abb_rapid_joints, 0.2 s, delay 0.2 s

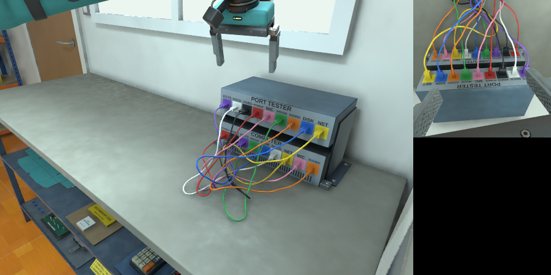R joints 21 -6 84 11 85 -33, 613 -166 337, 34 7 -94, -21 98 0, 110. Base. Camera 99 -491 465, 68 57 -46, 65 -76 1
MoveAbsJ [21.0,-6.1,83.7,11.1,85.0,-32.6], vmax, fine, tool0;
g_MoveTo 109.6;
Set_base [0.0,0.0,0.0];

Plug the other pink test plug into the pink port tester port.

MoveAbsJ [21.2,-6.2,83.0,11.2,86.5,-33.2], vmax, fine, tool0;
Set_base [-0.1,0.0,0.0];
